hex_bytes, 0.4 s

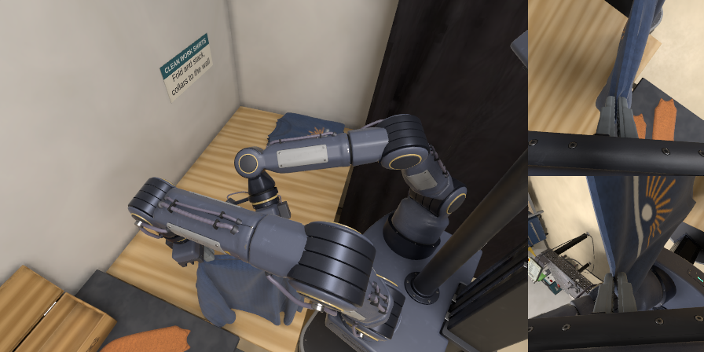R 17 606 308, 29 71 -64, 10 64 76, 4. L -157 603 308, 22 97 5, 12 2 -99, 3. Base. Camera 980, -3 74 67, 100 5 0

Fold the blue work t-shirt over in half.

9AF6AB8E98BC83B829FE565B93C7CF7B97D1832FFF800800800
